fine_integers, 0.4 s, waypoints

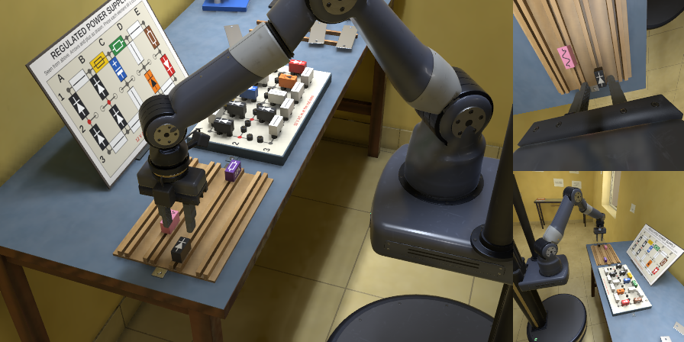R 487 305 74, 0 -1 -100, -100 -3 0, 36. Base. Camera 6 1090 909, 30 -72 -62, -94 -35 -4
48652,30490,7397,22457,-21835,160,3566,0,0,0

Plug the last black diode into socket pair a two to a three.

48430,31506,5431,22102,-22318,115,3566,0,1,1
